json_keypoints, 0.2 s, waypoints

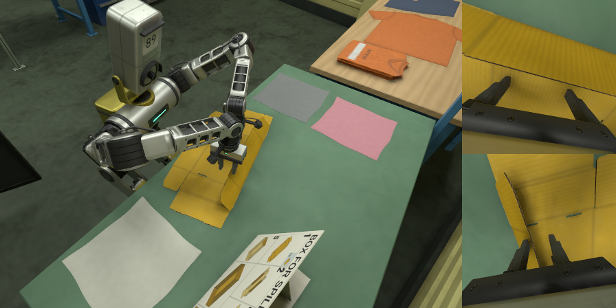R 420 -44 887, -2 0 -100, -100 -8 2, 39. L 377 102 835, 1 0 -100, 13 -99 0, 110. Base. Camera 674 -552 1622, -28 59 -76, 89 45 2
{"right": {"points": [422.5, -44.2, 1006.7, 449.1, -42.0, 886.1, 390.2, -46.6, 887.5]}, "left": {"points": [376.1, 101.8, 954.8, 384.9, 37.5, 834.9, 368.5, 166.0, 834.8]}, "base": [0.0, 0.0, 0.000]}

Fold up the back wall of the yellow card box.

{"right": {"points": [443.4, -42.0, 1015.7, 468.8, -40.1, 894.8, 410.2, -44.8, 896.7]}, "left": {"points": [377.6, 104.5, 942.1, 386.4, 39.1, 822.6, 369.7, 168.0, 821.6]}, "base": [-0.1, 0.0, 0.000]}
